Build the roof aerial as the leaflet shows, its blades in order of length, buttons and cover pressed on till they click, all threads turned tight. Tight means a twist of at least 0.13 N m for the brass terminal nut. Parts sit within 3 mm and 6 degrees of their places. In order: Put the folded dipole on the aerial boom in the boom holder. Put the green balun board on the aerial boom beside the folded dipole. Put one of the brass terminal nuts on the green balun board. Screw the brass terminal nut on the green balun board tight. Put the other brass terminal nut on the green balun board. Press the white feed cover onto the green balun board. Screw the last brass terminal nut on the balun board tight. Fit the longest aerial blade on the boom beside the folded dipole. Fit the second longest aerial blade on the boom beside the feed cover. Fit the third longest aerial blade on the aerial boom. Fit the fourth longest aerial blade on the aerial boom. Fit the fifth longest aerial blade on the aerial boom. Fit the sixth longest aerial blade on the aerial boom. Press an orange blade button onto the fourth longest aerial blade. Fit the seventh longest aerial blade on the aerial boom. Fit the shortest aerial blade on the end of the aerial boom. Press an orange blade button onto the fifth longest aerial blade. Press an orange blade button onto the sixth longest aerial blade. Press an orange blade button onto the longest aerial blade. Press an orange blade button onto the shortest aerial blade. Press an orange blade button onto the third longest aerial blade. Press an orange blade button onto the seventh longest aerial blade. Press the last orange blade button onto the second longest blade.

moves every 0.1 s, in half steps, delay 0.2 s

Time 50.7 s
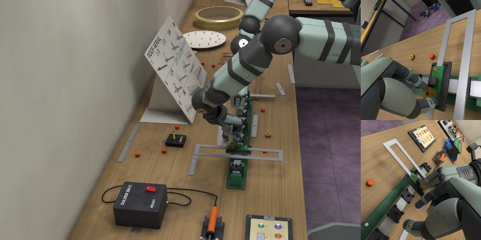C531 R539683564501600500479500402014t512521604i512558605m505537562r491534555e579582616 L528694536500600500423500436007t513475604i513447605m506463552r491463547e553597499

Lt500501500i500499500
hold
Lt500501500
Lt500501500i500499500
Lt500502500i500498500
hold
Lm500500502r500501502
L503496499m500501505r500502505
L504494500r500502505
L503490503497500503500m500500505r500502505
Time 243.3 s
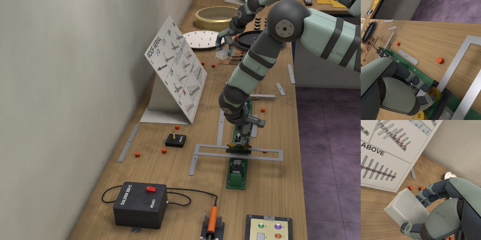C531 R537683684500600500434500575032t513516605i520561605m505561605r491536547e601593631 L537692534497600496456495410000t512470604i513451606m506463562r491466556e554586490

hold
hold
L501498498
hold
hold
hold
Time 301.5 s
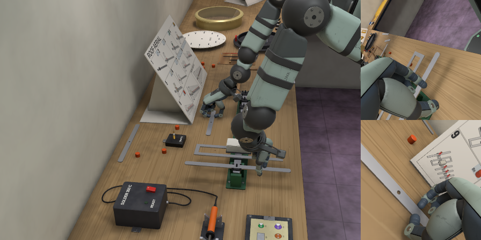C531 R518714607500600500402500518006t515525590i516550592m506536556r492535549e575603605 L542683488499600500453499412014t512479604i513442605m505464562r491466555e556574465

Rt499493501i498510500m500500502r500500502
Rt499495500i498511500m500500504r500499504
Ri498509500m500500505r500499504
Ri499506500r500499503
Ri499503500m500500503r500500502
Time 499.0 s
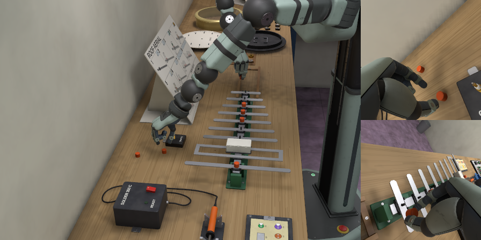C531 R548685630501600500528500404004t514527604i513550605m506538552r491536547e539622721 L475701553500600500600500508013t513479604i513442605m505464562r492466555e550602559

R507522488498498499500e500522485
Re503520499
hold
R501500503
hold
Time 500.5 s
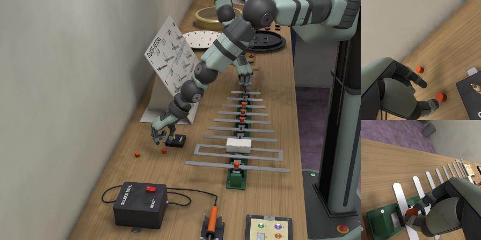C531 R551694625500600500532500405004t514527604i513550605m506538552r491536547e537628713 L475701553499600500600501508013t513479604i513442605m505464562r492466555e550602559

R501508503
hold
hold
hold
Rt500504499i501496499
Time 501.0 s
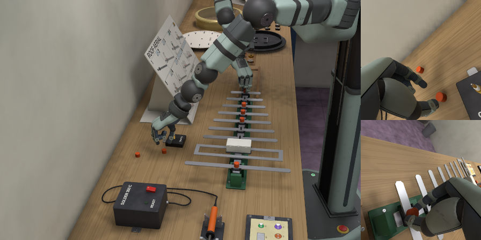C531 R550696625500600500532500405004t514528604i513551605m506538552r491536547e537629712 L475701553499600500600501508013t513479604i513442605m505464562r492466555e550602559

Rt500499500i500499500
R504498501i500501500
Rt500499500
Rt500499500i500501500
R501500503t500499500i500501500
Rt500495500i499505500m500500501
Ri500507500m500500502r500499504
R502500501i500507500m500499506r501498505
Ri500504500r501498506
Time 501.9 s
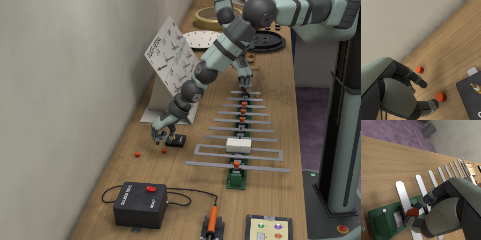C531 R551696625500600500533500405008t513525604i513553605m506538552r491536547e537629712 L475701553499600500600501508013t513479604i513442605m505464562r492466555e550602559

R502498501i499500500m499500505r500499505
R502496501t499500500i500499500m499500505
R502492501m500500502
R504486501i500499500m500500502
R504482500r500500501
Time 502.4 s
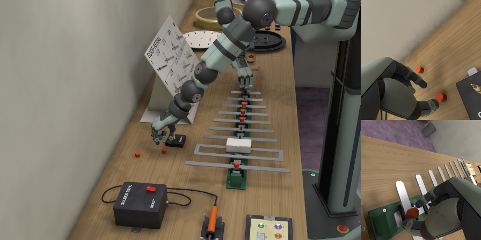C531 R550696625500600500532500405014t513521604i512559605m505537560r491533554e537629712 L475701553499600500600501508013t513479604i513442605m505464562r492466555e550602559

R504482495
R507486488m500500501
R509492482
R507500481
R505506487
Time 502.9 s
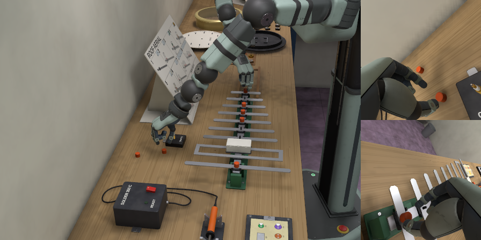C531 R551692623500600500533500405014t512521604i513558605m505537562r491533556e537627711 L475701553499600500600501508013t513479604i513442605m505464562r492466555e550602559

R504510495
R504510501
R502512505
R502516505
R500520504
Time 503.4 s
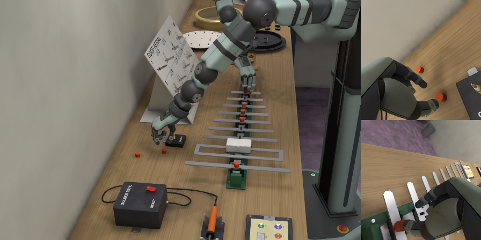C531 R552693620500600500532500405014t512521604i513558605m505537562r491533556e536627708 L475701553499600500600501508013t513479604i513442605m505464562r492466555e550602559

R500524504
R502528507t500499501
R502532507e507528505
R502534507
R502536507
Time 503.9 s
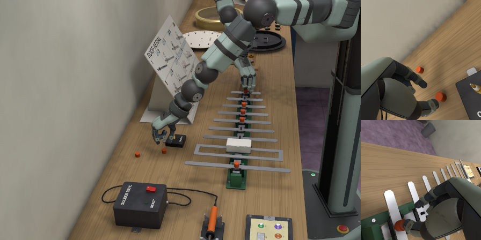C531 R552693620500600500532500405014t513521604i513558605m505537562r491533556e536627707 L476701553499600500600501508013t513479604i513442605m505464562r492466555e549602559

hold
hold
R502514507t499499501
R502492507
R503456503t499497502
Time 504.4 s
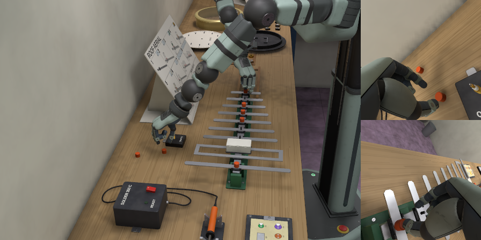C531 R552693620499600501532501405014t514521604i513558605m505537562r491533556e536628707 L476701553499600500600501508013t513479604i513442605m505464562r492466555e549603559

R504420501t499498501
R506394502t500500499e495442507
R505380504497502501500t500501499e496436509
R500370511500512500500e503422514
R493372523500524500500e511420528
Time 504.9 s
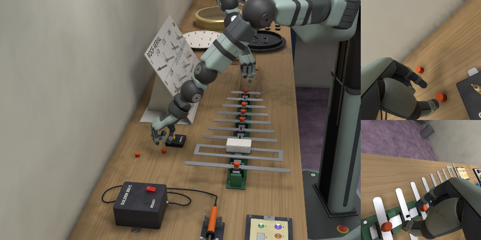C531 R552678620500600500533500405015t512520605i513558605m505537562r491533556e535619708 L475701553499600500600501508013t513479604i513442605m505464562r492466555e550602559

R481392553500532500500e520440559
R468418586500536500500
R459454611500538500500
R454482622500538500500
R452494623500536500500e566516612
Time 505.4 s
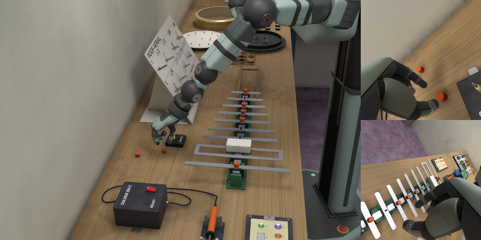C531 R547648631500600500510500401014t512521604i513558605m505537562r491533556e540601722 L475701553499600500600501508013t513479604i513442605m505464562r492466555e550602559

R453496624501536498500e573522600
R453498624501538498500e579520589
R454496622500538500500e580516575
R452496623500538500500
R452502621502536501500
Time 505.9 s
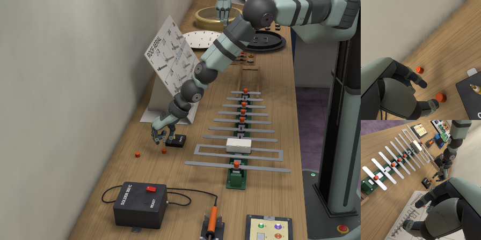C531 R534646665501600500475500403014t512521604i513558605m505537562r491533556e559603751 L475701553499600500600501508013t513479604i513442605m505464562r492466555e550602559

R454522617502538501500
R458546608500538500500
R467578584500538500500
R477602558502538501500
R485618539502538501500
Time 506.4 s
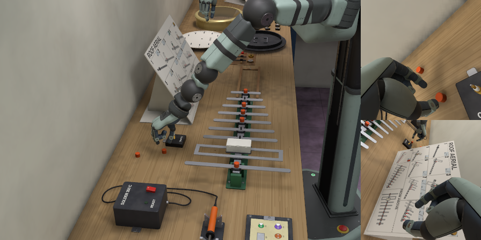C531 R521650697501600499443500418014t512521604i513558605m505537562r491533556e579608764 L475701553499600500600501508013t513479604i513442605m505464562r492466555e550602559

R490620526499534502500
R492616520499528502500
R493602519501518503500
R495584513499510502500
R496568511
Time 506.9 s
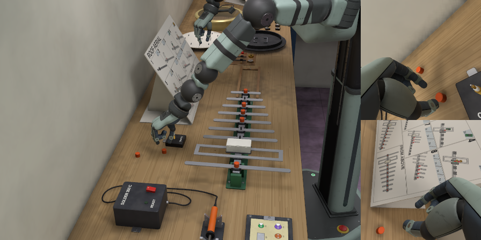C531 R517678708501600499421500439014t512521604i513558605m505537562r491533556e586615767 L475701553499600500600501508013t513479604i513442605m505464562r492466555e550602559

R497548507
R500530504e493516495
R502514501502500501500
hold
hold
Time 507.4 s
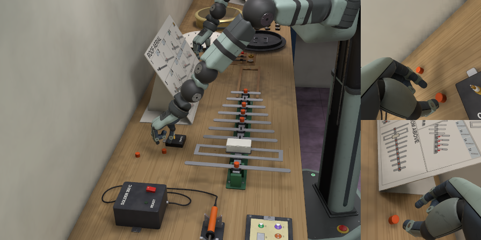C531 R515698712500600499417500444014t512521604i513558605m505537562r491533556e585620766 L475701553499600500600501508013t513479604i513442605m505464562r492466555e550602559

hold
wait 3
L503498497
hold
hold
hold
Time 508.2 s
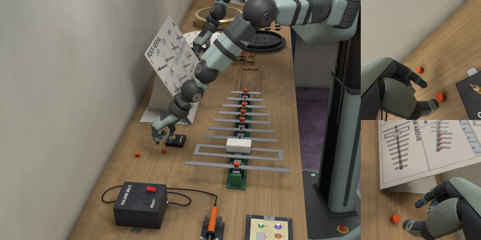C531 R515699712500600500417500444014t512521604i513558605m505537562r491533556e584620766 L475701553499600500600501508013t513479604i513442605m505464562r492466555e550602559

L503510499
L503522499
L502530501
L502526501
L503522499
L503514499
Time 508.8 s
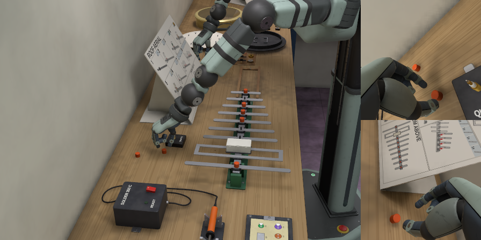C531 R515699712500600500417500444014t512521604i513558605m505537562r491533556e584620766 L475705553499600500600501508013t513479604i513442605m505464562r492466555e549606559

L503506499
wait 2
Lt500499500i500501500
Lt500496500i500504500
hold
Li500505500
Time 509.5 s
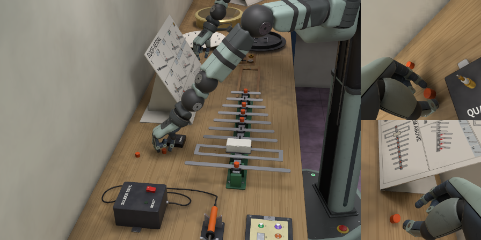C531 R515699712500600500417500444014t512521604i513558605m505537562r491533556e584620766 L475709553499600500600501508013t513479604i513442605m505464562r492466555e548609560

Lt500497500i500505500
Li500505500
Lt499497500i500505500
Lt500499500i501503499
Lt500494498i501507497m500500498r500500498
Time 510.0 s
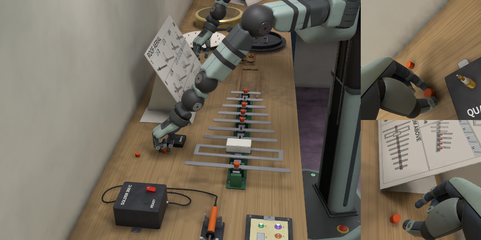C531 R515699712500600500417500444014t512521604i513558605m505537562r491533556e584620766 L475709553499600500600501508006t513474604i513449606m505464562r492466555e548609560

Lt501492498i501508497m500500497
Lt501490498r500500497
Lt501491498m500500497
Lr500500498
Lm500500497r500500498
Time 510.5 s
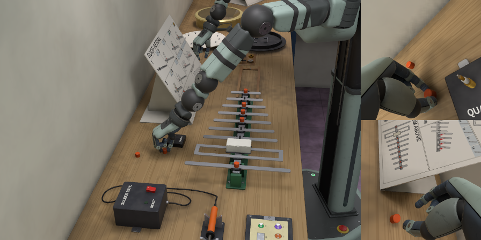C531 R515699712500600500417500444014t512521604i513558605m505537562r491533556e584620766 L475709553499600500600501508004t513473604i513450605m506463560r492466553e548609560

hold
R503500499 Lm500500497r500500498
R503510499
R503520499500498500500 Lm500500498r500499498
R503528499
R502534501 Lm500499498r500499498
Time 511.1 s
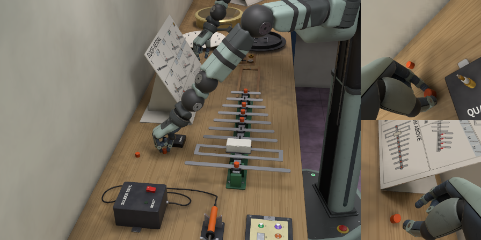C531 R515700712500600500417500444014t512521604i513558605m505537562r491533556e584621766 L475709553499600500600501508004t513473604i513450605m506463555r492466550e548609560

R503532499
R503528499
R503520499
R503514499
hold
